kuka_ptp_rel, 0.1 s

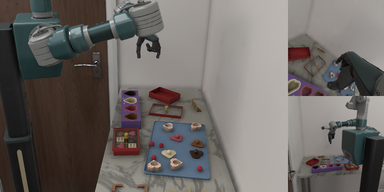R joints 108 18 -95 113 -109 96 -73, 481 53 306, 0 -1 -100, 97 -24 0, 47, tips 15 3 125, 15 86 126, 6 44 75, -10 40 66, -21 39 60. Torso joints 808. Base. Camera 97 -1210 716, 25 87 -42, 96 -27 1

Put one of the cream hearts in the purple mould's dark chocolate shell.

PTP_REL {A1 -1.12, A2 0.08, A3 -1.55, A4 -1.44, A5 -1.16, A6 0.67, A7 2.70}
GRIP(39.1)
SET_thumb({thumb_x 0.0, thumb_y -3.7, thumb_z -0.1})
